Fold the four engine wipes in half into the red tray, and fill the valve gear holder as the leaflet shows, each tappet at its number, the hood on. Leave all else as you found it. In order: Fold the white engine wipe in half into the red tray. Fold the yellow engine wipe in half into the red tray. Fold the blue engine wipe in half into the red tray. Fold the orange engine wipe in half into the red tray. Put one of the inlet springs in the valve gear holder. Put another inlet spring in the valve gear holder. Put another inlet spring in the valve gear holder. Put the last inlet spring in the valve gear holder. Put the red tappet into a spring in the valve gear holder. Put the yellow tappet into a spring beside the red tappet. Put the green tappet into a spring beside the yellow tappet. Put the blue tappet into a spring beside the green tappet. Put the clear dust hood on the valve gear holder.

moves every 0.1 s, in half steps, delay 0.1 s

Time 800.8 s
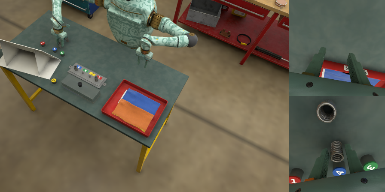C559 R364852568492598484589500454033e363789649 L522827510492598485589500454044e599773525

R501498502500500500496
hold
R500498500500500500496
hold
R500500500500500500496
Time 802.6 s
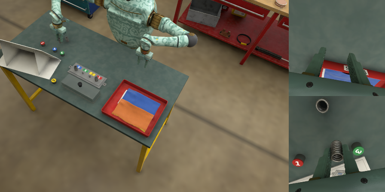C559 R367837566492598484589500454023e363785647 L522827510492598485589500454044e599773525

R556470446
R557480445
R557488447
R553494449
R549496449
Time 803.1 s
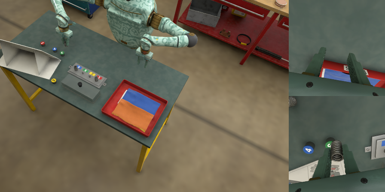C559 R382831551492599485589500454023e363780630 L522827510492598485589500454044e599773525

R549498449
R550500448
R550500448
R550500448
R549500447e530486434
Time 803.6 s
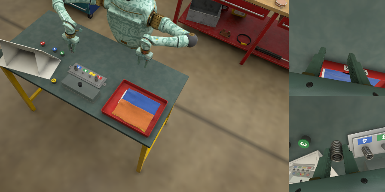C559 R396831537492599485589500454023e368777612 L522827510492598485589500454044e599773525

R551500446
R549498447
R549500447
R548500447
R548500447
